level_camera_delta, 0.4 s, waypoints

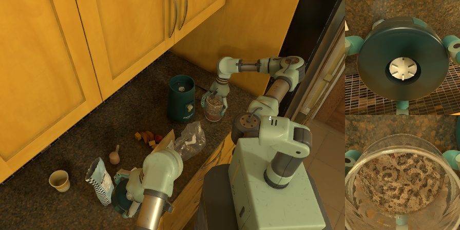R 226 1116 951, -10 98 -17, -48 10 87, 102, tips 0 -58 147, 50 29 147, -53 30 147. L -113 826 354, -41 91 9, -17 2 -99, 97, tips 0 57 147, 48 -28 146, -49 -28 146. Base. Camera 2105, 1 78 62, 100 -1 0

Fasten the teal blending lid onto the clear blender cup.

R500499500500500500540t500475500i525515499m480513499 L500500500500500500485t499470497i463519490m540522489 B500500500
